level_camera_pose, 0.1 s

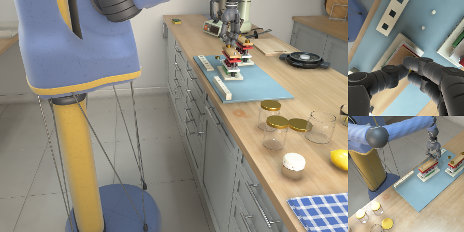R 294 428 1591, 2 100 1, 78 -2 63, 0, tips 0 -7 171, 15 4 171, -15 14 176. Base. Camera 1518, 0 48 87, 100 0 0
R573607648502600501578498563000t500500500i500500500m500500500 B500500500

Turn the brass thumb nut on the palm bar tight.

R573608648501600500578499563000t500508495i500500501m500487494
